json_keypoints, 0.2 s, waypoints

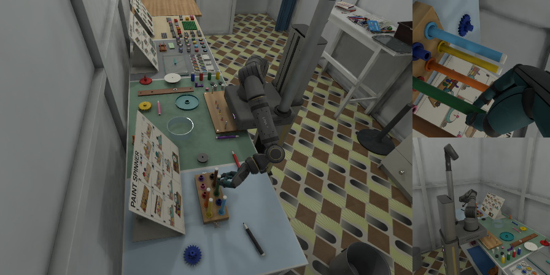R 351 496 147, 71 -48 -52, 56 83 -1, 1, tips 12 30 104, 13 51 105, 6 38 52. Base. Camera 524 905 858, -17 -65 -74, -98 20 5
{"arm": {"points": [266.6, 553.5, 209.3, 345.3, 486.8, 147.2, 357.3, 504.6, 146.9], "thumb": [11.9, 30.2, 104.0], "index": [13.0, 50.9, 105.0], "middle": [5.7, 37.7, 52.1]}, "base": [0.0, 0.0, 0.000]}

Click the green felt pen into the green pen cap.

{"arm": {"points": [266.7, 553.5, 207.0, 345.9, 487.4, 144.8, 357.0, 504.0, 144.6], "thumb": [13.1, 43.2, 99.6], "index": [15.0, 37.7, 100.0], "middle": [5.7, 37.7, 51.9]}}
